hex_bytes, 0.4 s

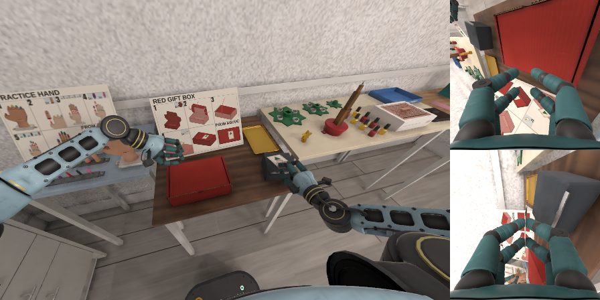R 229 451 354, -25 26 93, 6 97 -25, 0, tips 19 -5 131, 19 6 131, -19 6 130, -19 -6 130. L -180 428 384, 61 76 21, -75 64 -15, 17, tips 19 17 131, 19 -17 131, -19 -17 131, -19 17 131. Base. Head -15 46. Camera 586, 0 72 70, 100 0 0

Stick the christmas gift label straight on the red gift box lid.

3FE7AAA147527FC7F5FF88008008008008008008008008008008008007F8800807800800800D72800800800800800800800800800800800800800800800800800
